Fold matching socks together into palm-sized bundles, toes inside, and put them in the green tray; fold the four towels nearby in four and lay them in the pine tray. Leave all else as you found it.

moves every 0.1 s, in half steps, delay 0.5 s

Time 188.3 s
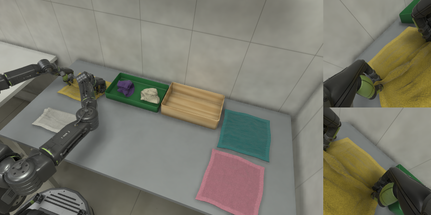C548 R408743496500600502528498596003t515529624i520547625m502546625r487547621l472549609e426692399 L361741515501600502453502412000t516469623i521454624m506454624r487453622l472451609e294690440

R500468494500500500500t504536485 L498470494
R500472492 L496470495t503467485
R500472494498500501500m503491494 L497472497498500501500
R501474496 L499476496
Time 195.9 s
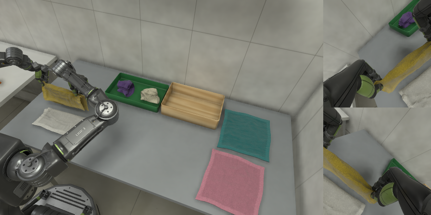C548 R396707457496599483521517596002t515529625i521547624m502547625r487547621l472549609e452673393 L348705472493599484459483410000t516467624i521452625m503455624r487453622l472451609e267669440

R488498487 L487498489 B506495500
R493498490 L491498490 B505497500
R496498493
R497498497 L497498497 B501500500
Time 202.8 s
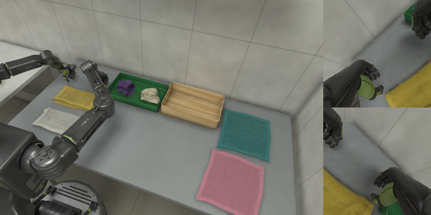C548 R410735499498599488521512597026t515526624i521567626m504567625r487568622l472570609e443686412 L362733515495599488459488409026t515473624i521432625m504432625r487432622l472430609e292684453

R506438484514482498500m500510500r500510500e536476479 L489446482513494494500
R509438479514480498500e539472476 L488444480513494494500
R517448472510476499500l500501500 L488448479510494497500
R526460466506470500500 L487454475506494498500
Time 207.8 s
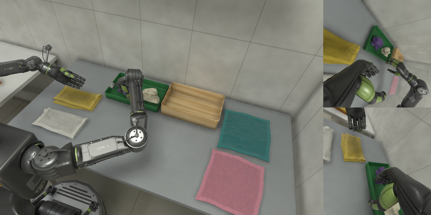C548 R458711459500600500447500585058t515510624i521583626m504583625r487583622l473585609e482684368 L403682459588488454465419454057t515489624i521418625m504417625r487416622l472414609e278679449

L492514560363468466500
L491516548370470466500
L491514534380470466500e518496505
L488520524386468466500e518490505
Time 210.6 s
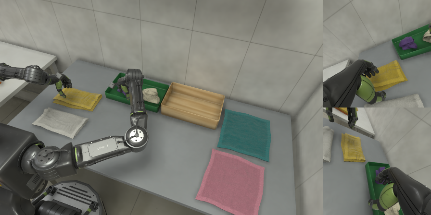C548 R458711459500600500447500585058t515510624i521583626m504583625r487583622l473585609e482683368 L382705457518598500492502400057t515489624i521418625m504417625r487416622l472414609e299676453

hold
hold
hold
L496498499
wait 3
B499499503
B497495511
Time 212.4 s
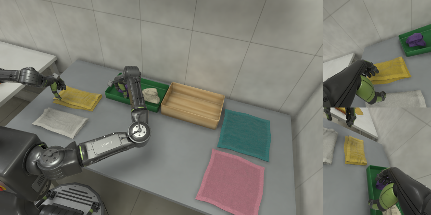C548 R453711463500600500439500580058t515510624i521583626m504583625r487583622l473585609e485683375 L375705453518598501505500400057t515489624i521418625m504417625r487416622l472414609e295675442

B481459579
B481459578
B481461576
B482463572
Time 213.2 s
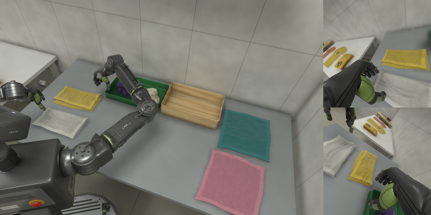C548 R424711474500600500411500546058t515510624i521583626m504583625r487583622l473585609e491683408 L359705432516598508547500412057t515489624i521418625m504417625r487416622l472414609e290675388

B491482536
B493487525
B496492515
hold
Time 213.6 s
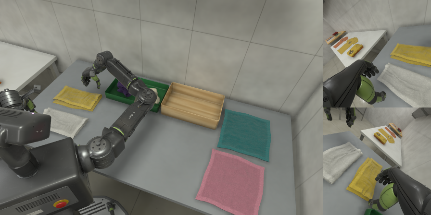C548 R409711475500600500404500527058t515510624i521583626m504583625r487583622l473585609e488683424 L354705420513598511564500423057t515489624i521418625m504417625r487416622l472414609e296676363

hold
R482498482498496501500 L509502504e509484508 B500500500
R465500466496494499500 L521504509e515478515
R456504456494492500500 L529508515e521486523
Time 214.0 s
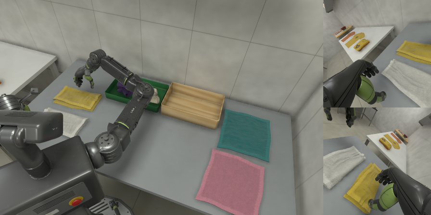C548 R401711474500600500401500516058t515510624i521583626m504583625r487583622l473585609e485683433 L352705413512598513573500431057t515489624i521418625m504417625r487416622l472414609e301676349

R451506454494490500500 L532514518e522498527
R446512451492488500500 L532522518
R446518451492486500500 L530528518
R448524450492486500500 L528534519
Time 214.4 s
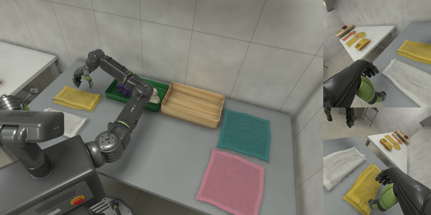C548 R399711473500600500401500514058t515510624i521583626m504583625r487583622l473585609e484683434 L353705413512598513573500432057t515489624i521418625m504417625r487416622l472414609e302674349

R455528452490486501500 L528538519
R463534457490484501500 L526544520500502500500
R470538461490484501500 L521548521
R479540469492488500500 L514550519
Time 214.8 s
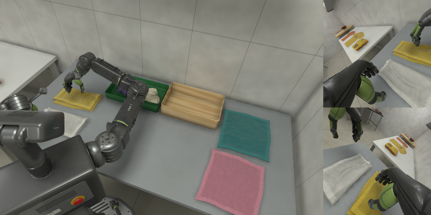C548 R388713463501600494400501506058t515510624i521583626m504583625r487583622l473585609e478684436 L360709417512598513573500432057t515489624i521418625m504417625r487416622l472414609e307673354

R489540476496494499500 L506546515e512524511
R493538481498498501500 L505540511e506520507
R496534487 L504536507e506516507
R499532490e502510499 L501532504
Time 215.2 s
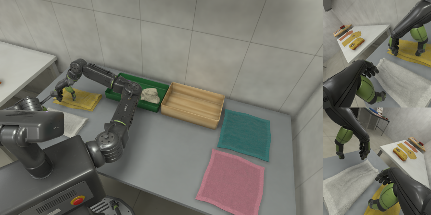C548 R378720453501599487400501495058t515510624i521583626m504583625r487583622l473585609e470688437 L366717422512598512573500432057t515489624i521418625m504417625r487416622l472414609e312678360

R498522494 L501520504
R499512496 L500512500
hold
hold
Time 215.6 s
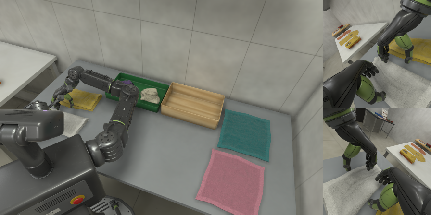C548 R375729448502599483401500489058t515510624i521583626m504583625r487583622l473585609e468693437 L368728427512598512573500431057t515489624i521418625m504417625r487416622l472414609e315683363

hold
R499506496 L499506496
R498516494 L499516496
R498520492 L499522496501500502500
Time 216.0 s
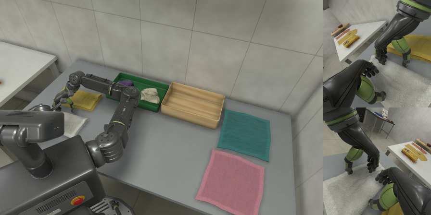C548 R375735446502598483401500489058t515510624i521583626m504583625r487583622l473585609e469695437 L368733428512599512573500431057t515489624i521418625m504417625r487416622l472414609e316686363

R498518492501500502500 L499520496
R498516494 L501518496
R498516494501500502500 L501516496
R498514494 L499514498502500501500
R499510496 L499510498
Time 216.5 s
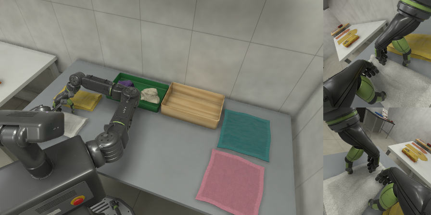C548 R375737446502598483401500489058t515510624i521583626m504583625r487583622l473585609e469696437 L368735427512599512573500431057t515489624i521418625m504417625r487416622l472414609e316687363

R499504498 L499508496
Rr500501500
R499502498
hold
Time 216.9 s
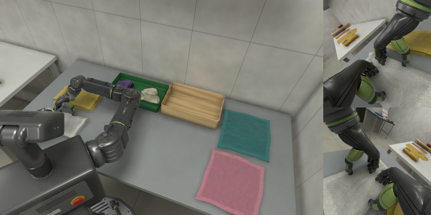C548 R374741445501599483401499489058t515510624i521583626m504583625r487583622l473585609e469698436 L368740427511599513573501431057t515489624i521418625m504417625r487416622l472414609e316689363

Rt500505500i500495500m500495500r500495500l500496500 Lt500494500i500505500m500504500r500505500l500505500
R499502498
R499504498r500495500 L499504498i500505500m500505500r500505500l500505500
Rt500504500i500495500m500495500r500495500l500497500 Lt499495500i500505500m500504500r500505500l500505500
Rt500504500i500494500r500495500l500497500 Li500505500m500504500r500505500l500505500
Rt500504500m500495500r500495500l500497500 Lt500496500i500505500m500504500r500505500l500505500
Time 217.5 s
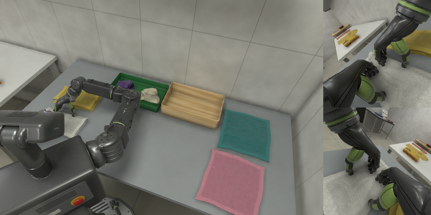C548 R374742445500599483401498489058t515510624i521583626m504583625r488583622l473585609e469699436 L368741427510598514573502432057t515490624i521418625m504418625r487417622l472414609e316690363

Rt500504500i500494500m500496501r500495500l500497500 Lt500496500i500505500m500504501r500505500l500505500
Rt500505500i500494500m500496501r500495500l500497500 Lt500496500i500505500m500504501r500505500l500505500
Ri500494500m500495500r500495500l500497500 Lt500496500i500505500m500504500r500505500l500505500
Rt500505500i500493500m500494500r500495500l500496500 Lt500496500i500505500m500505500r500505500l501505500
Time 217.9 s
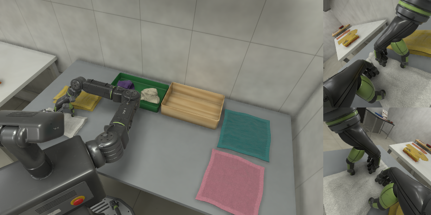C548 R374743445500599483401498489049t515514624i521578626m504578625r488578622l473581610e469699436 L368741428510598514573502432048t515485624i521423625m504422625r487421621l472421609e316690363

Rt499505500i500493500m500494500r499495500 Lt500496500i500505500m500505500r500505500l501505500
Rt499505500i500493500m499494500r499494500l500496500 Lt500496500i500505500r500505500l500505500
Rt500505500i500493500m499494500r500494500l500496500 L500506494t500501500i500505500m500505500r500505500l500505500
Rt500506499i500493499m499493499r500494500l500496500 Li500505500m500505500r500505500l500505500
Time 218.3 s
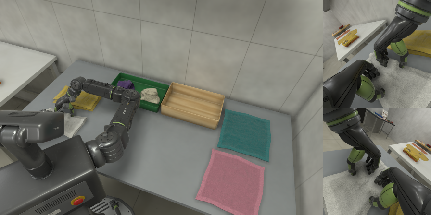C548 R374742445500599483401498488039t515518625i521571626m504574626r488573622l473577610e469699436 L368741428510598514573502431039t515481624i521429625m504425625r488426622l472427609e316690363

Rt500506499i500492499m500493499r500494500l500495500 Li500506500m499505500r500505500l500505500
Rt500506500i500493499m500493499r500494499l500495500 Li500506500m499505500r500505500l500505500
Ri500494500m500494499r500494499l500494500 Li500506500m499505500r499506500l500505500
Rt500505500i500494500m500494500r500494499l500494500 Li500507500m500505500r499506500l500505500
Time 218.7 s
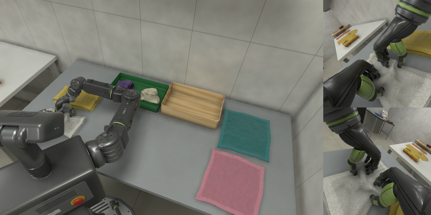C548 R374742445500599483401498488028t515523625i521563626m505570626r487568622l473573610e469699436 L368741428510598514573502431031t515478624i521434625m504429625r488430622l473433609e316690363

Rt500507500i500493499m500494500r500495500l500494500 Li500507499m500506500r500506500l500505500
Rt500508499i500492498m500494500r500495500l500494500 Li500508499m500505500r500506500l500506500
Rt500505499i500496499m500498499r500493500l500492500 Li500508498m500505500r500506499l500506500
Rt501518495i499489496m500494497r500491500l500489500 Lm500506500r500506499l501505500
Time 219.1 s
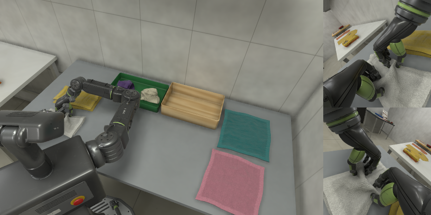C548 R374742445500599483401498488018t515527624i521556626m504564626r488562622l472567610e469699436 L368740428510598515573503431027t515479624i521440626m504433626r488435622l472440609e316690363

Rt502530489i497483493m500491496 Li500506498r500506499
Rt504538483i497479490m500489495 Lm500505500r500505500
Rm500491496 Lm500505500r500505500
Ri495479490m500493497 Lm499505500r500505500
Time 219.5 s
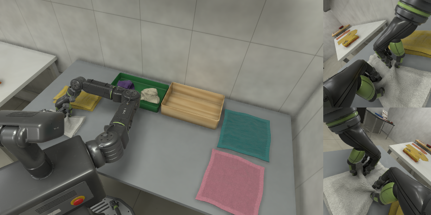C548 R374742445500599483401498488012t516529626i522552626m504560626r487556622l472560610e469699436 L368740428510598515573503431022t516479624i521446626m504438626r488441622l472446609e316690363

Rt504534484 Lm499505500r500505500
Rm501493497 Lm500506500
R500502500502500499500t504534484 Lt500487499m500502499
Lt501474495i498509497m501505497
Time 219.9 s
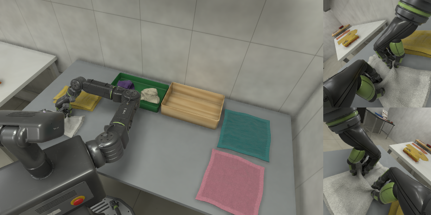C548 R374742445500599483401498488004t516534625i524550626m504555624r487548622l472549610e469699436 L368740428510598514573502431018t516480624i522451625m505444625r487447621l473451609e316690363

Rm500492497 Lt502462488i497515493m501508495
Lt502464486i497518491m501510495
Li497519491
Lt502466485m500511495
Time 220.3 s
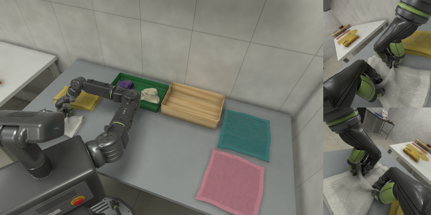C548 R374743445500599483401498488003t515535624i521551626m504554624r487548622l472549610e469699436 L368740428510598514573502432016t516481624i522452625m504448626r487452622l473451609e316690363

Rt504535484 Lt502465485m500511495
L498506494t502464485m500512495
L498504494m501512495
Ri497477489 L500502494
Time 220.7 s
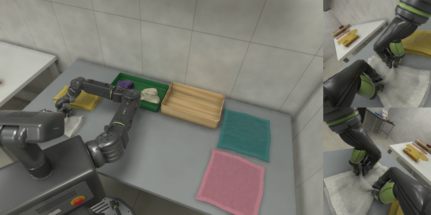C548 R374742445500599483401498488003t515535624i521551626m504554624r487548622l472549610e469699436 L368740428510598514573502432006t517471624i522452625m505450625r487453622l473451609e316690363

Lt502463484i497519490
L498504494498500501500
hold
hold
hold
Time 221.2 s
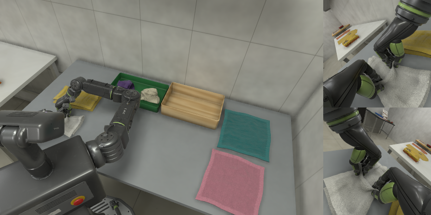C548 R374742445500599483401498488002t515535624i521551626m503554624r487548622l472549610e469699436 L368740428510598514573502432005t517471624i522452625m505451626r487453622l473451609e316690363

hold
Rt504535483
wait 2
R500494500 L498494494
R502482499 L498484494
R502470499 L499472496498500499500
R499460498499500498500 L499462498
R499456498 L499458498
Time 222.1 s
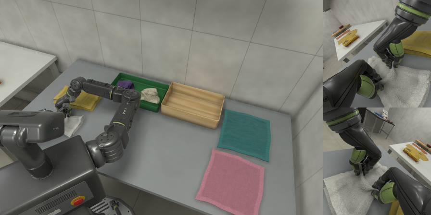C548 R374742445500599483401498488002t515535624i522551626m503554624r487548622l472549610e469699436 L368740428510598514573502431004t517470624i521451625m502452625r487453622l473451609e316690363

R499458498 L499458496499500498500e498472501
R499458498 L499458498
R499460496499500498500 L499462498
R499474496 L499476498
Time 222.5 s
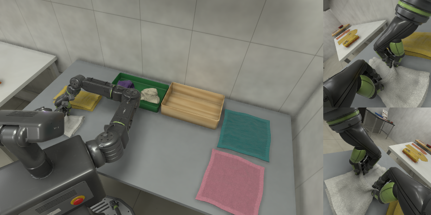C548 R374738445501599483401499488002t515535624i522552626m503554625r487547622l472549610e470698436 L368736427511599513573501431004t517470624i521450625m502452626r487453622l473451609e316688363

hold
R499498498
hold
hold
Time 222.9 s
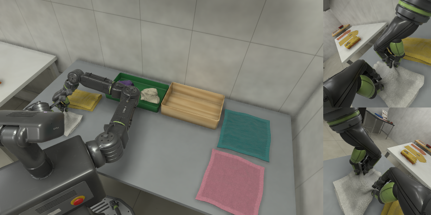C548 R374729445501599483401499489002t515535624i522552626m503554624r487547622l472549610e469694437 L368728427512599513573500431004t517470624i521450625m502453626r487453622l473451609e316683363

R499482498 L499482496
R499468498e499478502 L499468498
R499456496e497472503 L499456498
R501452496e492480502 L499452496
R499448496e490482501 L499446498
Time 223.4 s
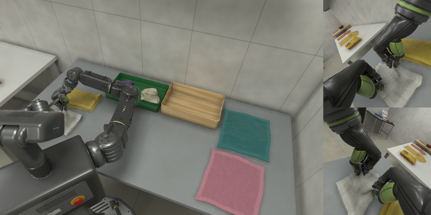C548 R374728445502598482401500489002t515535624i522552626m503554624r487547622l472549610e468693437 L368726428512599512573500431004t517470624i521450625m502453626r487453622l473451609e316682363

R499450498e490476503 L499448498
R499454498e490478503 L499454498e503464495
R501456498 L499458496e502454491
R499454498 L499456498e502460493
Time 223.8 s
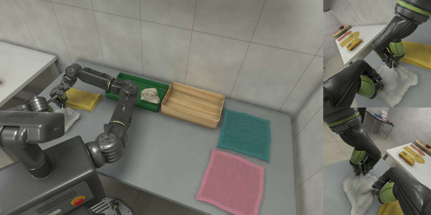C548 R374721445502598483401500489002t515535624i522552626m503554625r487547622l472549610e468689438 L368719427512599512573500431004t517470624i521450625m502452626r487453622l473451609e316679363

R499470496 L499470498
R499482498 L499482498
R499492498
hold
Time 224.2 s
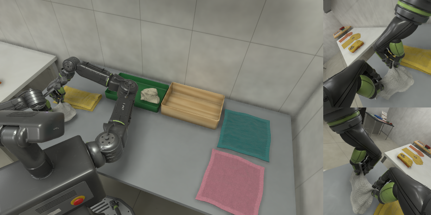C548 R374710445502598482401500489002t515535624i522552626m503554625r487547622l472549610e466685438 L368709427512599512573500431004t517470624i521450625m502452626r487453622l473451609e317672363

hold
L499498496
hold
hold
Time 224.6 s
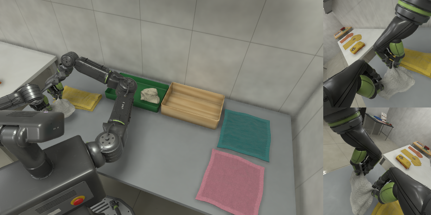C548 R374705445502598482401500489002t515535624i522552626m503554625r487547622l472549610e465682438 L368703427512599512573500431004t517470624i521450625m502452626r487453622l473451609e317666362

hold
hold
hold
hold
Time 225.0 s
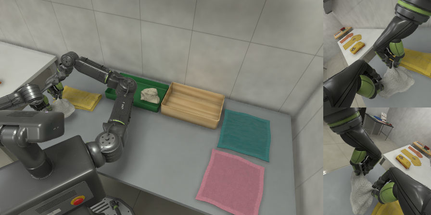C548 R374705445502598482401500489002t515535624i522552626m503554625r487547622l472549610e465682438 L368703427512599512573500431004t517470624i521450625m502452626r487453622l473451609e317666362

hold
hold
hold
hold
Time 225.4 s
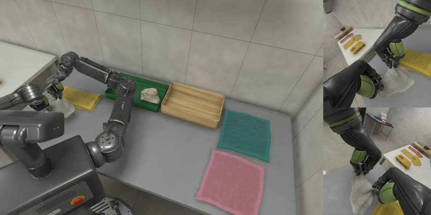C548 R374705445502598482401500489002t515535624i522552626m503554625r487547622l472549610e465682438 L368703427512599512573500431004t517470624i521450625m502452626r487453622l473451609e317666362

hold
hold
hold
R486490502500508500500 L480488504500510500500
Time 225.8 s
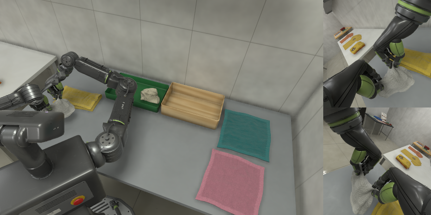C548 R374705445502598482401500489002t515535624i522552626m503554625r487547622l472549610e465682438 L368703427512599512573500431004t517470624i521450625m502452626r487453622l473451609e317666362

R474480505498518499500 L461480509498520501500
R464474506498524499500 L449476510497526503500
R462472505498526501500 L448474513497530503500
R464472506498526501500 L448472513497530503500
R464472506498526501500 L448474515497530505500
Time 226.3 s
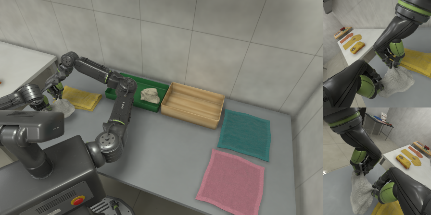C548 R374705445502598482401500489002t515535624i522552626m503554625r487547622l472549610e465682438 L368703427512599512573500431004t517470624i521450625m502452626r487453622l473451609e317666362

R462472507496526501500 L448474515497530505500
R462472507496526501500 L446474515499530504500
R464474506498528501500 L446474515499530504500
R464474504498526501500m501491496 L448474515499530504500
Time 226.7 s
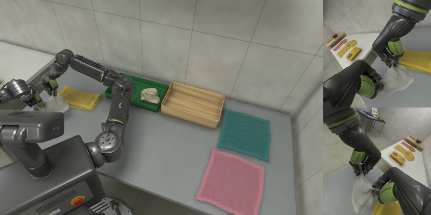C548 R367701447499598480400500505002t515536624i522552626m503554625r487547622l472549610e460678438 L359699430512599508559500419003t518470624i521450625m502453625r487453622l473451609e311666356

R466474504498524501500 L454476513499528504500e493496490
R468476505499522502500 L458478512499526504500
R472478504499520502500 L462478511499524504500
R476480503498518501500e477478492 L465480510499520504500
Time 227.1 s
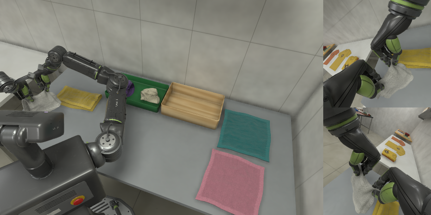C548 R359695448495597478403500525002t514536624i522552626m503554625r487547622l472549610e454674438 L347693434509599504539500408003t519470624i521450625m502453625r487453622l473451609e306667351

R480482502498516501500 L469484509499518504500
R484486501500514500500 L475486507499514502500
R492492500500508500500 L487492504501508502500
hold
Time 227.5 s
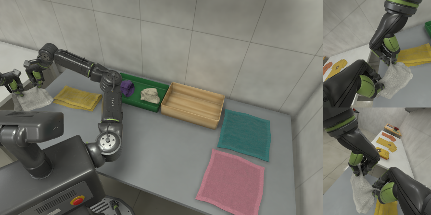C548 R351690450490597478409500542002t513536624i522552626m503555625r487547622l472549610e448670437 L337688438507600501519500402003t519469624i521450625m502453625r487453622l473451609e304666349

hold
L503500495498500501500
hold
R504498499 L501498498
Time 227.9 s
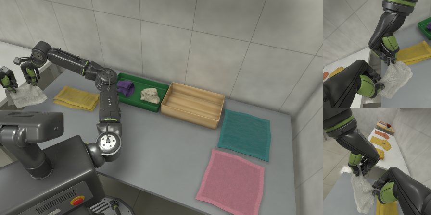C548 R345686451486597478416500554002t513536624i522552626m503555626r487547622l472549610e444666435 L330685440504600500505500400003t520469624i521450626m502454625r487453622l473451609e305666350

hold
hold
hold
B500498497
